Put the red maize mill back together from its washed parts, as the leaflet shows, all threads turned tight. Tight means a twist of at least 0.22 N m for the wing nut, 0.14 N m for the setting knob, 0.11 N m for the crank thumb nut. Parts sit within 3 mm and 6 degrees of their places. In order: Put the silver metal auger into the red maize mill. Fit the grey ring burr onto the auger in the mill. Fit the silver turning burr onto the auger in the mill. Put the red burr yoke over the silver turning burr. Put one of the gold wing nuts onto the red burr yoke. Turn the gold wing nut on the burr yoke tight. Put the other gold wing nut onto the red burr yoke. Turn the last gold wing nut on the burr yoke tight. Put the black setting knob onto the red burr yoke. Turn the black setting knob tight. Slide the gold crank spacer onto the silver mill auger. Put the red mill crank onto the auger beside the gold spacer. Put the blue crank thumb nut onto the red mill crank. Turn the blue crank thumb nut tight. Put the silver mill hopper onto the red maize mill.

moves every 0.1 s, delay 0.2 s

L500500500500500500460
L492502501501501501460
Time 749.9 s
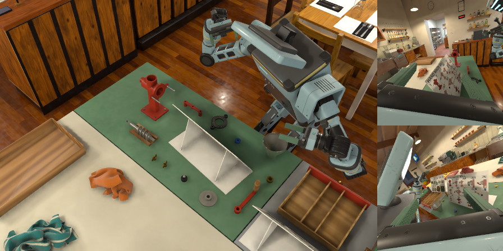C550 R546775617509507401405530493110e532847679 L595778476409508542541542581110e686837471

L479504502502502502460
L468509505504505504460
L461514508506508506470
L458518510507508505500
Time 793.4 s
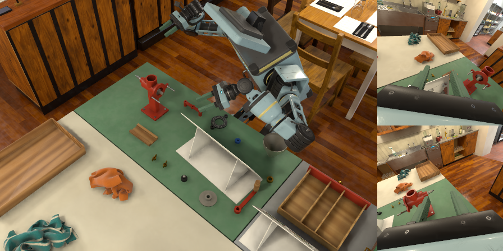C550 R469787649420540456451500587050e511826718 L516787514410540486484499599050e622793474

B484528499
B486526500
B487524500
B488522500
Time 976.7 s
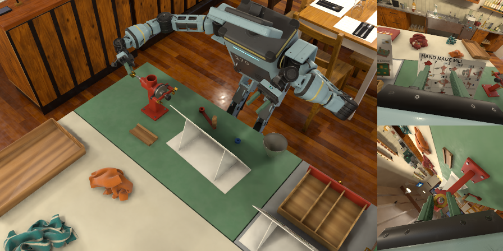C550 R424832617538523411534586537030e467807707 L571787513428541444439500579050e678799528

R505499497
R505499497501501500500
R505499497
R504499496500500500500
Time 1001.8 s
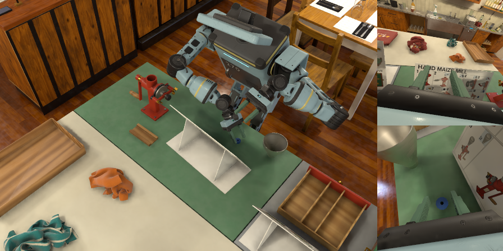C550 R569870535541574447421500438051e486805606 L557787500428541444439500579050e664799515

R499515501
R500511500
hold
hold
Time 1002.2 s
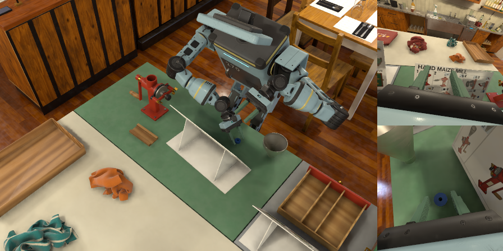C550 R568875536541574447421500438051e485809607 L557787500428541444439500579050e664799515

R500500500500500501460
R500500500500500501460
R500500500500500500460
R500499500500500500465
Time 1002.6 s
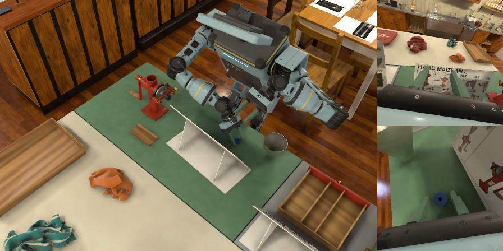C550 R568875536541574447421499438035e486809607 L557787500428541444439500579050e664799515

hold
hold
hold
R500486500
R500471500e497478500
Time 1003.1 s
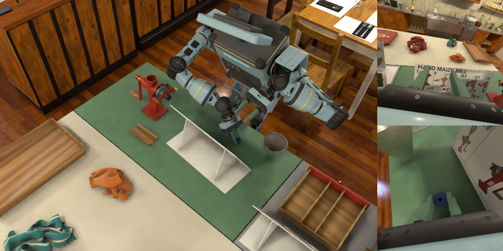C550 R568875536541575447421499438031e486809607 L557787500428541444439500579050e664799515

R500468501e499474499
R500473501e499479500
R500484500
hold
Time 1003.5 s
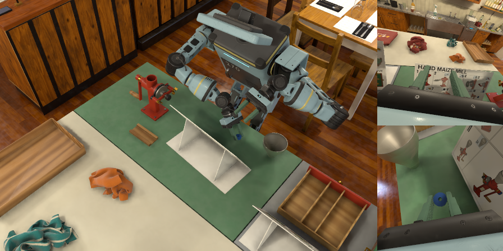C550 R568864536541574447421499438031e484800607 L557787500428541444439500579050e664799515

hold
hold
B500499500
B499495500
B497491500
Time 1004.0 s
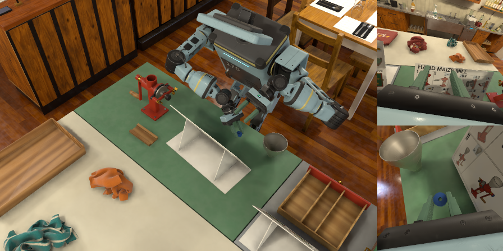C550 R568861536541574447421499438031e484799607 L557787500428541444439500579050e664799515

B495486500
B494481499
B493477499
B492474500
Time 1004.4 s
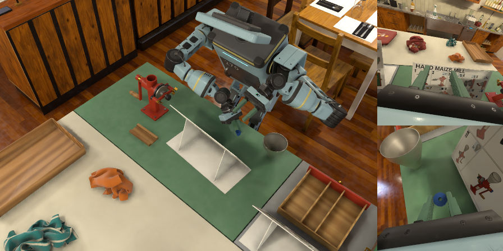C550 R566861540541575447421499438031e481799612 L555787504427541444439500579050e661799520

B490471500
B489468500
B489466500
B489465500
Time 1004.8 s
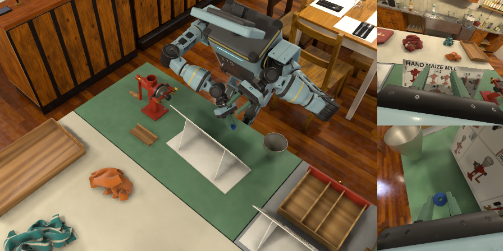C550 R559861551541575447421499438031e475799624 L548787515427541445439500579050e654799532

B489464499
B488464499
B488464500
B489465500
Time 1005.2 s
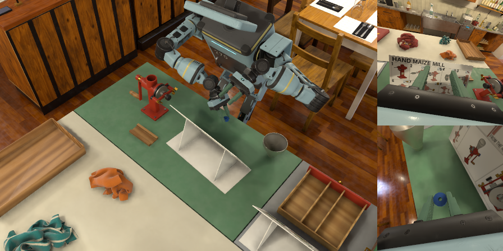C550 R551861565541574447421499439031e466799639 L540787529427541445439500580050e646799546

B490466500
B490469500
B491472500
B492475499
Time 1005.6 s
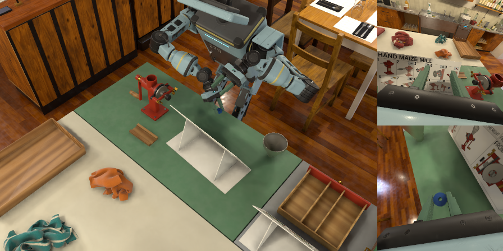C550 R542861579541574447421499439031e458799652 L532787543427541445439500580050e638799560

B493478500
B494483500
B496487500
B498492500
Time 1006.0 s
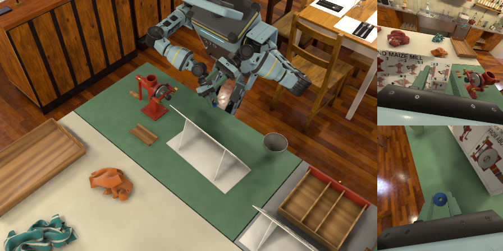C550 R537861589541574447421499439031e453799661 L526787553427541445439500580050e633799568

hold
hold
hold
hold
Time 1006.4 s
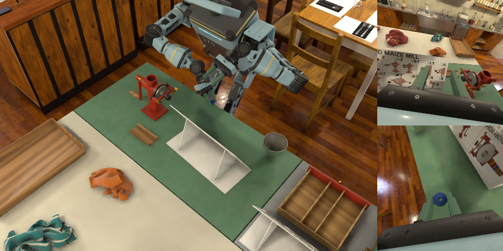C550 R535861592541574447421499439031e452799663 L524787556427541445439500580050e632799570

hold
hold
hold
R486495507501505497500
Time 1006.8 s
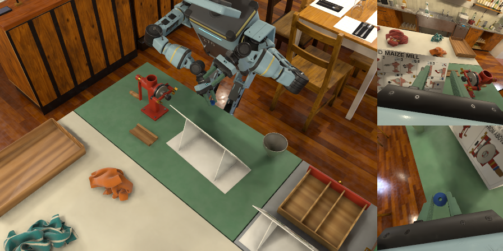C550 R536861592541574447421499439031e452799663 L525787556427541445439500580050e632799570

R470490515503511493500
R458486520504517488500e464504534
R453484522505521485500e461505542
R452483524506523484500e462509548
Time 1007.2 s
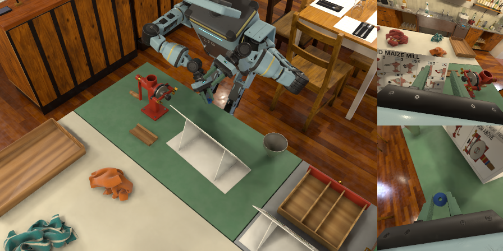C550 R527858596540573444415507448031e442800672 L525787555427541445440500580050e632798570

R454483524506524482500e467511550
R456483524506524481500e471510552
R457484525506524480500e476510553
R458483525505525478500e480509556
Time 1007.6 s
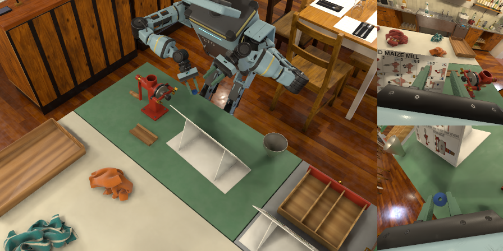C550 R506851606537568437407534483031e427804695 L525787556427541445440500580050e632799570

R459483525505525477500e485507556
R458483524505524477500e489505556
R457484522505524476500e493503556
R455485518504523475500e498501552
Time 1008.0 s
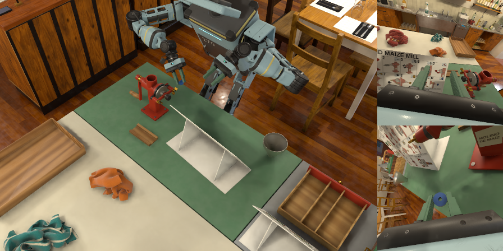C550 R487843618533562429424563519031e419807720 L525787556427541445440500580050e632799570

R453486514504522475500e500498549
R450489509504521475500e503498540
R448490504503521475500e504498532
R447492500502520475500e504499523
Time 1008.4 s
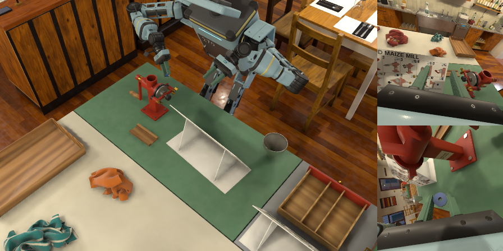C550 R466837625529555422464582545031e419807741 L525787556427541445440500580050e632798570

R445493496502519475500e503501514
R444493492502517476500e501501507
R445495491501515478500
R452495490501512482500
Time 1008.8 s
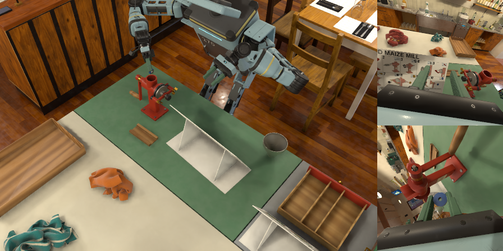C550 R442833625524548416512585552031e421807748 L525787556427541445439500580050e632799570

R463496489500509486500
R483498486500506492500
R500499485
R505499490
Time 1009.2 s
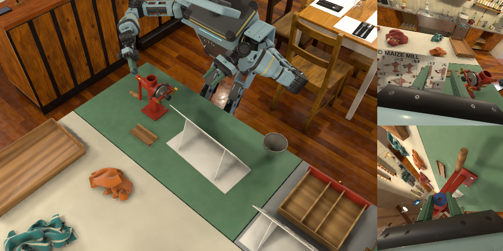C550 R423832620522543412541577548031e420809744 L525787556427541445439500580050e632799570

R503500497500500500500
hold
hold
R500500500
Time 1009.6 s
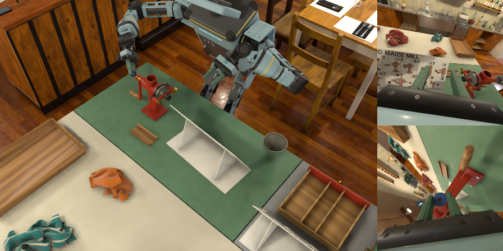C550 R425831617521543412543577548031e420809742 L525787556427541445439500580050e632799570

hold
hold
R501500500
hold
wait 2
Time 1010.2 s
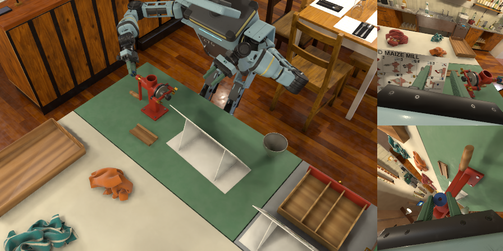C550 R425831617521543412542577548031e420809742 L525787556427541445439500580050e632799570

R501500499
R502499497
R504499496
R504499496
R504499496
R504499497
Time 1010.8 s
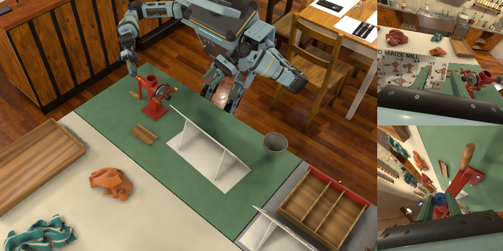C550 R426831616521543412543577548031e420809741 L525787555427541445439500580050e632799570

R504500497
R504500497
R504500496
R504500496
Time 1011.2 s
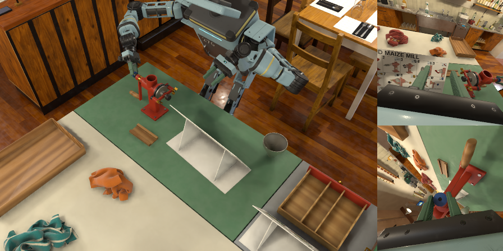C550 R428831614521543412542577548031e419808739 L525787556427541445439500580050e632799570

R500500500500500500500
hold
hold
hold
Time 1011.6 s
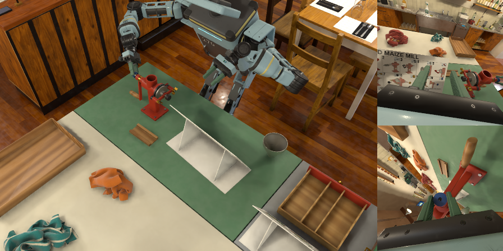C550 R428831614521543412543577548031e419808739 L525787556427541445439500580050e632799570

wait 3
R501500499
R502500498
R502500498500499500500
R503500498
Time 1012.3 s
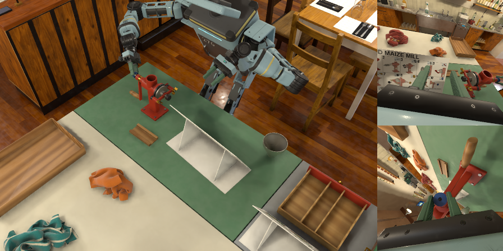C550 R428831614520543412543577548031e419808739 L525787556427541445439500580050e632799570

R503500497
hold
hold
hold
R504501497
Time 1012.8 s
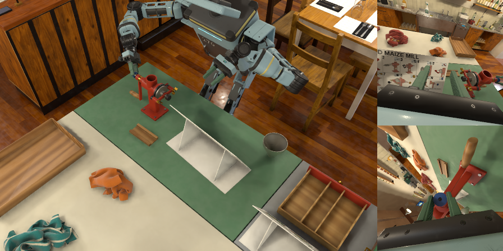C550 R428831614521543412542577548031e419808739 L524787556427541445439500580050e632799570

hold
R504500498
hold
R504499498
hold
R504498497
R503498496
R503499496
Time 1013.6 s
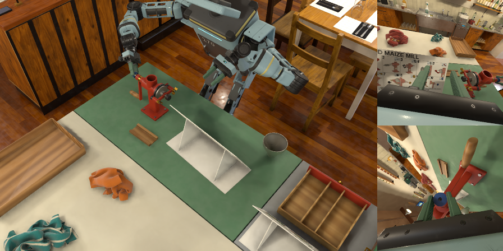C550 R428831614521543412542577548031e419808739 L524787556427541445439500580050e632799570

hold
R503499496
R502500496
R503501496
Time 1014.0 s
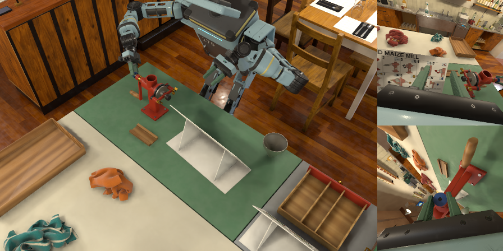C550 R428831614521543412542577548031e419808739 L524787556427541445439500580050e632799570

R502500499
R501499500
R502499499
R503499497
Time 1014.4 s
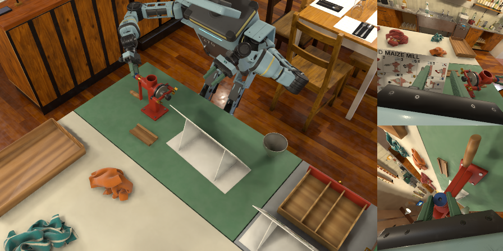C550 R429831613521543412542577548031e419808738 L525787555427541445439500580050e632799570

R504499497
R504499496500500500500
R505499496
R505500496
